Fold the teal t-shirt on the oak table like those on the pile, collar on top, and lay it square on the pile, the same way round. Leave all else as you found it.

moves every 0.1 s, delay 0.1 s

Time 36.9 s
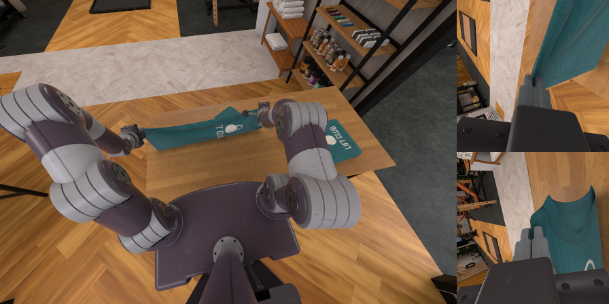C563 R547654394512560579513578439006e540567303 L394655363484562577513578439004e417553298

L501500497
hold
hold
hold
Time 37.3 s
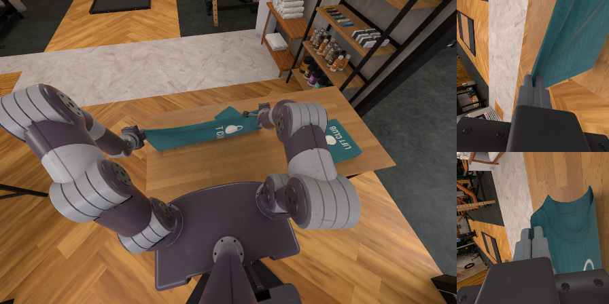C563 R547655393512560579513578439006e540567303 L394655362484563576512578438004e416553298

hold
hold
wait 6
R502501496499500500500 L501501496499500499500
R503503492498500499500e500496502 L502503493e499500498
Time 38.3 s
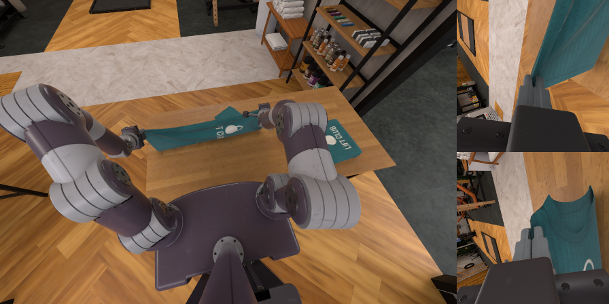C563 R547655393512560579513578439006e540567303 L394655362484563576512578438004e416553298

R503505489498500499500e500494503 L502505490498500499500e499501498
R503507487498500499500e500494504 L503507487497500500500e498501498
R504510485497501499500 L504510484497500499500e496502500
R505512483496501499500 L504511482496500499500
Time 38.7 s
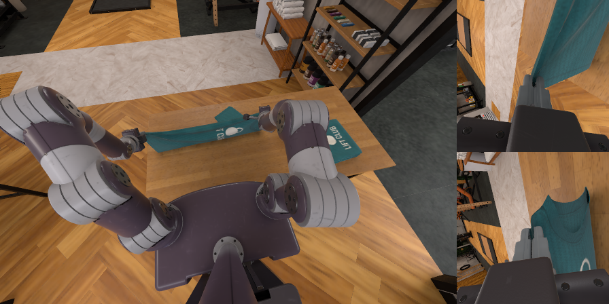C563 R548658389512562577514576436006e540566304 L395658358485565574513576436004e416554298

R505514480496500499500 L504513480495500499500
R505515478496500499500 L505515478495500499500
R505516478495500499500 L505516478496500499500
R505517478495500499500 L505517479496500499500
